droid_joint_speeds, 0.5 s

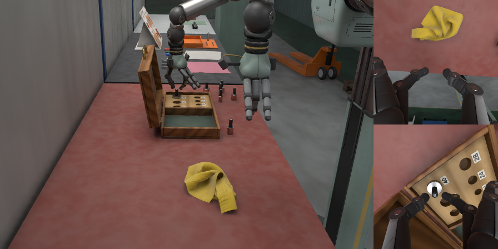R joints 86 26 -115 53 -66 15 -30, 644 -291 86, -4 3 -100, -87 50 5, 24, tips 0 -22 145, 23 98 133, 0 20 147, -23 101 130. L joints 132 68 -138 112 -77 11 -140, 450 420 258, 0 0 -100, 0 -100 0, 28, tips 0 24 145, 23 -101 131, 0 -22 147, -23 -101 131. Torso joints 846. Base. Camera 654 1370 611, -3 -92 -40, -100 2 2

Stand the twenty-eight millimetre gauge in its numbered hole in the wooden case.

[0.04, 0.67, 0.30, 1.06, -0.14, -0.42, 1.02, 0.78, 0.000, -0.003, 0.000, 0.000, 0.002, 0.000, 0.000, 0.002, 0.000, 0.000, 0.000, 0.000, -0.01, 0.00, 0.00, 0.00, 0.01, 0.00, 0.00, 0.78, 0.000, 0.000, 0.000, 0.000, 0.000, 0.000, 0.000, 0.000, 0.000, 0.000, 0.000, 0.000, 0.002, 0.000, 0.000, 0.000]
